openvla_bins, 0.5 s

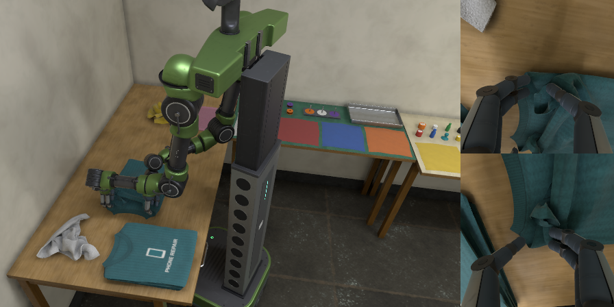R -363 252 1705, -4 76 65, 21 -63 75, 36, tips 0 -28 145, 12 27 146, -12 25 147. L -564 226 1721, -4 75 66, 8 -65 75, 25, tips 0 23 144, 12 -19 146, -12 -19 146. Base. Camera 2113, 5 -76 -65

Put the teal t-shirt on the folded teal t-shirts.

125 138 116 128 128 128 74 128 128 128 128 128 128 128 129 128 125 138 117 128 128 128 75 128 128 128 128 128 128 128 128 128 128 128 128
